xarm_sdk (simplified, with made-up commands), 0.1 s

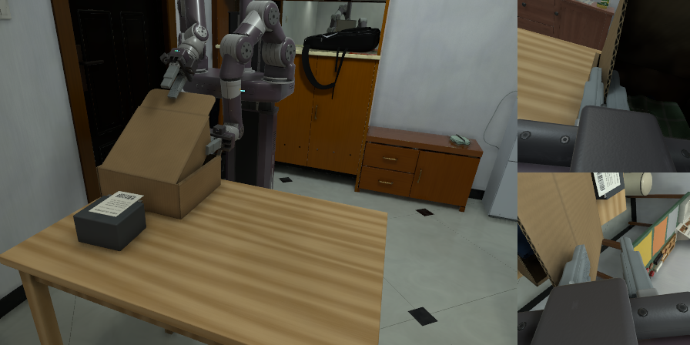R 491 -9 305, 76 1 -65, 65 1 76, 37. L 514 122 144, 100 6 1, 6 -100 7, 7. Base. Camera 1381 616 510, -86 -32 -41, -36 93 4
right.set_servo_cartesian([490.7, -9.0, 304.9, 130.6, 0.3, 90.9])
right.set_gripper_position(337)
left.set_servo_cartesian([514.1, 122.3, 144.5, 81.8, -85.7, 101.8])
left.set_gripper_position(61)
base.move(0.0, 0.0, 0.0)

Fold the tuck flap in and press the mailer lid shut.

right.set_servo_cartesian([482.0, -9.6, 296.0, 130.6, 0.3, 90.9])
left.set_servo_cartesian([514.3, 122.4, 144.2, 85.6, -85.4, 98.0])
left.set_gripper_position(48)
base.move(0.1, 0.0, 0.0)
